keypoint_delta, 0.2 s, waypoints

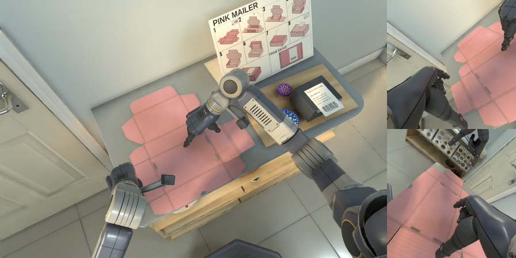R -20 837 399, 0 100 0, -90 0 -43, 72, tips 15 -12 123, 15 105 124, 6 44 75, -10 40 66, -22 39 60. L -206 777 228, -1 100 1, 46 1 -89, 72, tips 15 12 123, 15 -106 124, 6 -44 74, -10 -40 66, -21 -39 60. Base. Camera 915, -5 89 46, 100 6 0

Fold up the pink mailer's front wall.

R500500500496501498504501502t500500500i500500501m500500500r500500500l500500500 L535529505495501506502498500t500500500i500500500m500501500r500500500l499500501 B500500500
